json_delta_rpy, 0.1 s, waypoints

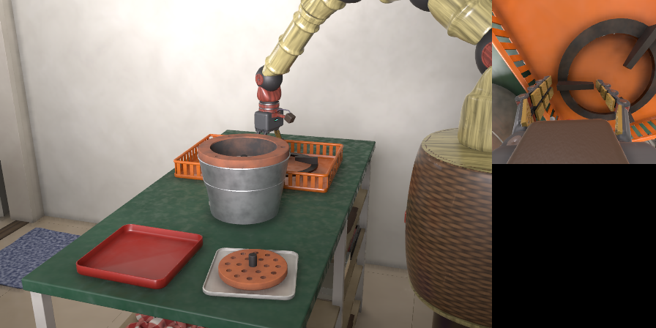R 705 -266 44, 0 1 -100, -14 -99 -1, 95. Base. Camera -41 1164 611, 47 -82 -33, -87 -50 -2

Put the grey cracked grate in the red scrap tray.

{"arm": {"position": {"x": 0.0, "y": 0.0, "z": 40.0}, "rotation": {"roll": 0.0, "pitch": -0.1, "yaw": 0.0}}, "base": {"forward": 0.1, "left": 0.3, "turn_left": 0.0}}
